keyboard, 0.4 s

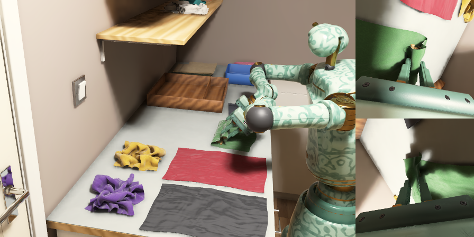R 267 700 1633, -72 69 6, 67 72 -19, 20. L 228 703 1489, -68 71 19, -69 -70 19, 20. Base. Camera 740, 1 39 92, 100 -3 0

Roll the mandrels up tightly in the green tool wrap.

R> a1 f3 w1 j1 x7 L> f2 x7
